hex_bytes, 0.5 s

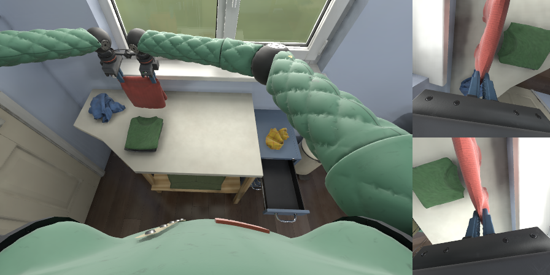R -254 591 703, 1 99 14, 3 -14 99, 8. L -412 591 709, 1 99 14, -3 14 -99, 7. Base. Head 0 57. Camera 1632, 0 85 53, 100 -1 0

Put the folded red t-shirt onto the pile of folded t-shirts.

8D08087FD800800800F627288017F8800800800F2A800801801800800
